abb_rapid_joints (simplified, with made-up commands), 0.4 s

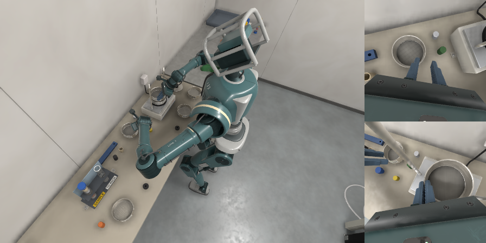R joints 61 31 -78 118 -139 73 49, 448 -6 146, 46 35 -82, 58 -81 -2, 3. L joints 68 62 -93 115 -130 44 36, 479 207 87, 49 -29 -82, -51 -86 -1, 30. Torso joints 395. Base. Camera -27 731 1085, 22 -55 -81, -90 -43 4
T_ROB_R: MoveAbsJ [61.4,30.8,-77.9,117.6,-138.9,73.5,49.4], v10, fine, tool0;
T_ROB_R: g_MoveTo 3.5;
T_ROB_L: MoveAbsJ [67.5,62.1,-92.9,114.9,-130.4,44.0,36.1], v10, fine, tool0;
T_ROB_L: g_MoveTo 29.6;
Set_torso [394.7];
Set_base [0.0,0.0,0.0];

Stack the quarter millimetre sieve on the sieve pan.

T_ROB_R: MoveAbsJ [60.4,31.0,-79.2,117.1,-140.7,72.2,49.8], v40, fine, tool0;
T_ROB_R: g_MoveTo 0.0;
Set_base [0.0,0.1,0.0];
